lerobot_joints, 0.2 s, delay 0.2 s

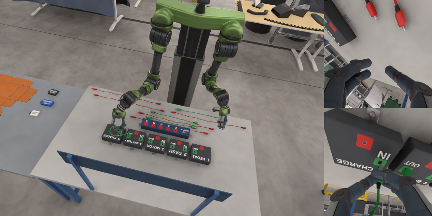R joints 14 6 111 -22 -66 -118, 611 -364 93, 52 9 -85, -38 92 -14, 0, tips 0 -9 144, 12 -3 141, -12 13 147. L joints 13 -21 141 -27 -105 -44, 400 342 97, 68 15 -72, -66 56 -51, 25, tips 0 22 146, 12 -20 146, -12 -20 146. Torso joints 637. Base. Camera 1244 -17 1203, -63 -7 -78, -21 97 8
{"right_j1.pos": 14.2, "right_j2.pos": 6.2, "right_j3.pos": 111.1, "right_j4.pos": -22.5, "right_j5.pos": -66.1, "right_j6.pos": -117.9, "right_grip.pos": 0, "right_thumb_x.pos": 0.0, "right_thumb_y.pos": -9.1, "right_thumb_z.pos": 143.7, "right_index_x.pos": 11.5, "right_index_y.pos": -3.4, "right_index_z.pos": 141.4, "right_middle_x.pos": -11.5, "right_middle_y.pos": 12.5, "right_middle_z.pos": 146.9, "left_j1.pos": 12.8, "left_j2.pos": -20.7, "left_j3.pos": 140.7, "left_j4.pos": -27.0, "left_j5.pos": -105.0, "left_j6.pos": -43.9, "left_grip.pos": 20, "left_thumb_x.pos": 0.0, "left_thumb_y.pos": 21.9, "left_thumb_z.pos": 145.5, "left_index_x.pos": 11.5, "left_index_y.pos": -20.3, "left_index_z.pos": 146.2, "left_middle_x.pos": -11.5, "left_middle_y.pos": -20.3, "left_middle_z.pos": 146.2, "t1.pos": 637.4, "forward.pos": 0.0, "left.pos": 0.0, "turn_left.pos": 0.0}

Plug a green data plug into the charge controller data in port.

{"right_j1.pos": 15.6, "right_j2.pos": 6.5, "right_j3.pos": 109.6, "right_j4.pos": -19.0, "right_j5.pos": -64.3, "right_j6.pos": -121.5, "right_grip.pos": 0, "right_thumb_x.pos": 0.0, "right_thumb_y.pos": 6.9, "right_thumb_z.pos": 136.7, "right_index_x.pos": 11.5, "right_index_y.pos": -11.3, "right_index_z.pos": 136.7, "right_middle_x.pos": -11.5, "right_middle_y.pos": -17.5, "right_middle_z.pos": 128.9, "left_j1.pos": 12.8, "left_j2.pos": -20.7, "left_j3.pos": 140.7, "left_j4.pos": -27.0, "left_j5.pos": -105.0, "left_j6.pos": -43.9, "left_grip.pos": 20, "left_thumb_x.pos": 0.0, "left_thumb_y.pos": 22.3, "left_thumb_z.pos": 145.0, "left_index_x.pos": 11.5, "left_index_y.pos": -20.6, "left_index_z.pos": 146.3, "left_middle_x.pos": -11.5, "left_middle_y.pos": -20.6, "left_middle_z.pos": 146.3, "t1.pos": 637.4, "forward.pos": 0.0, "left.pos": 0.0, "turn_left.pos": 0.0}
